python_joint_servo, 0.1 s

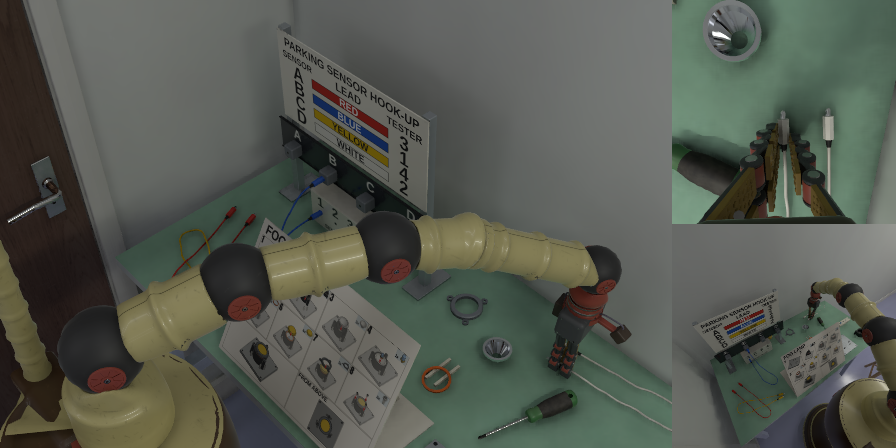R joints 24 71 9 41 5 62 -127, 782 -306 30, -1 9 -100, 98 18 1, 11. Torso joints 280. Camera -229 -933 1496, 44 57 -69, 77 -64 -4
arm.servo_j([0.415, 1.231, 0.157, 0.710, 0.093, 1.084, -2.212])
arm.gripper.move(0.011)
torso.move(0.280)

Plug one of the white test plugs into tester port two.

arm.servo_j([0.408, 1.072, 0.204, 0.830, 0.088, 1.006, -2.139])
arm.gripper.move(0.000)
